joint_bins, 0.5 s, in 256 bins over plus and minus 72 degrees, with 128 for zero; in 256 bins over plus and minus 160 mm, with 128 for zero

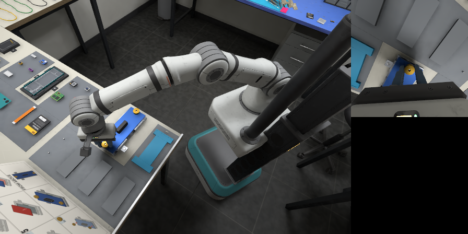R joints -85 58 49 0 73 109, 129 720 39, 0 0 -100, 41 91 0, 27. Torso joints 442. Base. Camera -217 654 700, 44 -30 -85, -46 -88 7

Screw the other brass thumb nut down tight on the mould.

128 128 128 128 128 129 97 128 128 128 128
